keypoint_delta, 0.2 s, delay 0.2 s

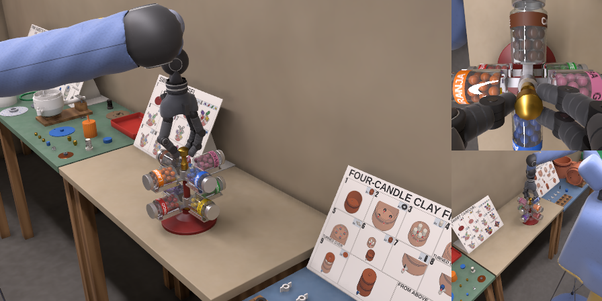R -155 664 1488, 0 100 1, 84 -1 55, 20, tips 0 -22 176, 15 20 177, -15 20 177. Base. Camera 899, -2 41 91, 100 5 0

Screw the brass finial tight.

R499500501513499512488500486t500506498i500496499m500495499 B500500500
